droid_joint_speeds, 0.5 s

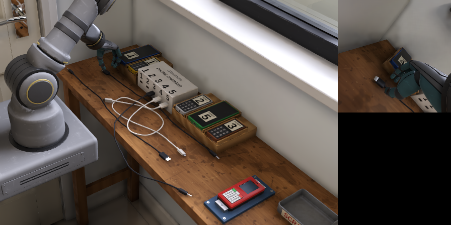R joints 2 44 53 116 80 -51 -67, 421 270 839, 0 -1 -100, 100 4 0, 25, tips 13 21 104, 18 58 105, 3 58 105. Torso joints 530. Base. Camera -267 -941 1689, 50 63 -60, 81 -59 5

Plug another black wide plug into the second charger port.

[-0.08, 0.12, -0.09, -0.04, -0.16, 0.04, 0.06, 0.68, 0.000, 0.000, 0.000, 0.000, 0.000, 0.000, 0.000, 0.000, 0.000, 0.000, 0.000, 0.000, 0.000]
